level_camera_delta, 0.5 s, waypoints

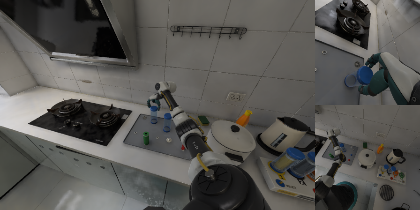R -14 511 677, 0 100 0, -85 0 52, 63, tips 15 8 124, 24 85 125, 6 86 125, -10 40 66, -22 39 59. Base. Head -45 34. Camera 1465, 1 58 81, 100 -2 0

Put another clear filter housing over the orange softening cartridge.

R500506500500500500488t500506500i500494500m500495500r500499500l500500500 E500500
